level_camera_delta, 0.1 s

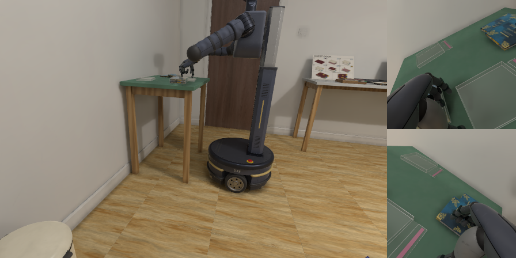R -63 117 1867, -6 97 -24, -100 -7 -3, 75, tips 15 5 125, 21 93 126, 4 95 125, -12 94 122, -28 95 107. L -45 134 1606, 0 98 21, 99 3 -13, 44, tips 15 -6 124, 15 -88 126, 6 -44 74, -10 -40 66, -21 -39 60. Base. Camera 956, 1 34 94, 100 -4 0

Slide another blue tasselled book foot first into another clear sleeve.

R460497512501502504495t500500500i500499500m500499500r500500500l500500500 L500500500t500500500i500500500m500500500r500500500l501500500 B500500500
